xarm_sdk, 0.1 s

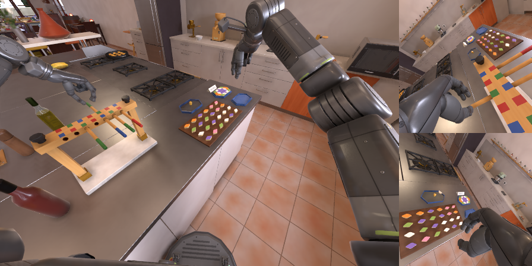R 656 -111 384, 0 0 -100, 100 5 0, 20, tips 15 29 124, 24 64 125, 7 65 126, -10 40 66, -21 39 60. L 543 516 301, 0 1 -100, -86 50 0, 19, tips 15 -30 125, 24 -64 126, 6 -64 126, -10 -40 66, -21 -39 60. Base. Head 4 45. Camera 75 8 605, 70 4 -71, 6 -100 0
right.set_servo_cartesian([656.0, -111.2, 384.5, -179.8, 0.0, 93.0])
right.set_gripper_position(179)
right.move_thumb(15.2, 29.3, 124.4)
right.move_index(23.7, 64.4, 124.8)
right.move_middle(6.5, 64.6, 125.6)
right.move_ring(-9.9, 40.2, 66.2)
right.move_little(-21.4, 39.1, 59.8)
left.set_servo_cartesian([543.5, 515.5, 301.5, 179.8, 0.4, -120.3])
left.set_gripper_position(171)
left.move_thumb(15.3, -29.8, 124.7)
left.move_index(23.6, -64.1, 125.6)
left.move_middle(6.4, -64.2, 125.7)
left.move_ring(-9.6, -40.1, 65.9)
left.move_little(-21.0, -38.8, 59.6)
base.move(0.0, 0.0, 0.0)
head.move(3.6, 45.0)

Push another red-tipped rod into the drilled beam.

right.set_servo_cartesian([655.9, -111.1, 384.6, -179.8, 0.0, 93.1])
right.set_gripper_position(178)
right.move_thumb(14.8, 28.9, 124.6)
right.move_index(23.7, 64.6, 124.9)
right.move_middle(6.5, 64.8, 125.4)
right.move_ring(-10.0, 40.4, 66.0)
right.move_little(-21.0, 38.5, 59.4)
left.set_servo_cartesian([543.5, 515.6, 301.6, 179.8, 0.4, -120.2])
left.move_thumb(15.2, -29.9, 124.7)
left.move_index(23.6, -64.2, 125.6)
left.move_middle(6.3, -64.3, 125.7)
left.move_ring(-9.7, -40.2, 65.9)
left.move_little(-20.8, -38.8, 59.7)
base.move(0.0, -0.1, 0.1)
head.move(3.4, 45.0)
